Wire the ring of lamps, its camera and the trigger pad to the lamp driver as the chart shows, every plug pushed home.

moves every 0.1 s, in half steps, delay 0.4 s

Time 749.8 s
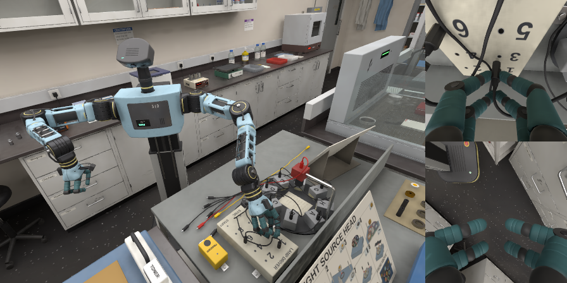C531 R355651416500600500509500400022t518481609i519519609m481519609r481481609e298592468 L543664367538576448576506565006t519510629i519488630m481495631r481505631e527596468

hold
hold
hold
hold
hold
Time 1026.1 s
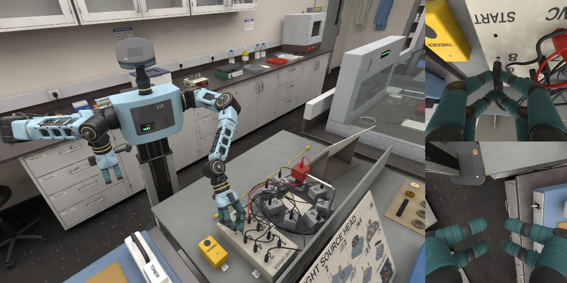C531 R403626401500600501551501414021t519481609i519519609m481519609r481481609e328574415 L514664375534575443582506557006t518512629i519489630m481495632r481505632e513589473

L505504496
L504506499
L503508501
L501510504
L501510504
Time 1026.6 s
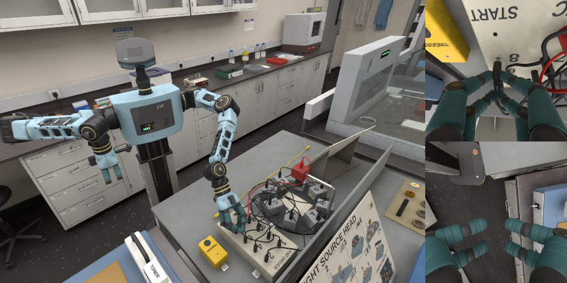C531 R403626401500600501551501414021t519481609i519519609m481519609r481481609e328574415 L515665373534575443582506557006t518512629i519489630m481495632r481505632e512590472

L501510504
L501510504
hold
L501508504
hold
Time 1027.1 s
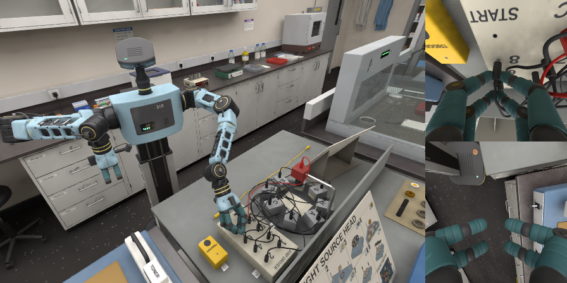C531 R403626401500600501551500414021t519481609i519519609m481519609r481481609e328574415 L515666373534575443582506557006t518512629i519489630m481495632r481505632e512591472

hold
L503512501
L503518501e503524501
L503522501e504530499
L504524501e501528502
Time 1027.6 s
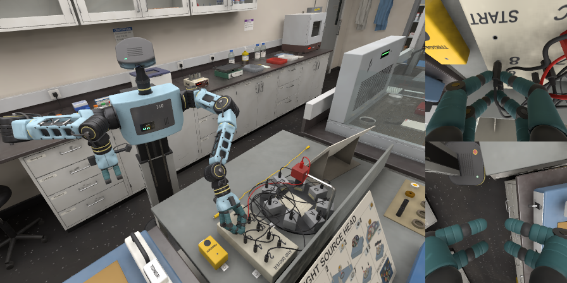C531 R403626401500600501551500414021t519481609i519519609m481519609r481481609e328574415 L515667373534575443582506557006t518512629i519489630m481495632r481505632e512591472

Le500522500
hold
L503512501
L503508501
L503502501
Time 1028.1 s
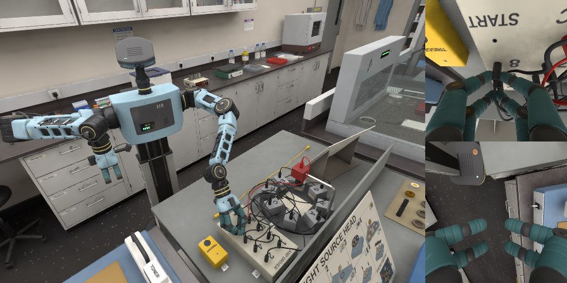C531 R403626402500600501551500414021t519481609i519519609m481519609r481481609e328574414 L515668373534575443582506557006t518511629i519489630m481495632r481505632e512594472

L501498504497500499500
L501496504
hold
hold
Lt500477487i500537474m500538469
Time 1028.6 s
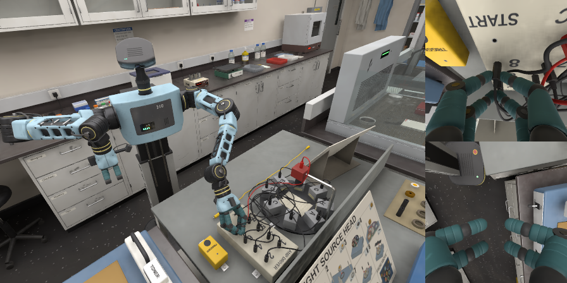C531 R403626401500600501551501414021t519481609i519519609m481519609r481481609e328574414 L515668373534575443582506557006t518511629i519489630m481495632r481505632e513595472

L501500502500500500500t500484492i500527483m500527480r500472479
Lt500500499i500505496m500502495r500498494
Lt500512502i500488500m500482499r500518499
Lt500513502i500485501m500480500r500521500
L501500504t500513502i500484502r500522501
L499498509t500505501i500492501r500513500
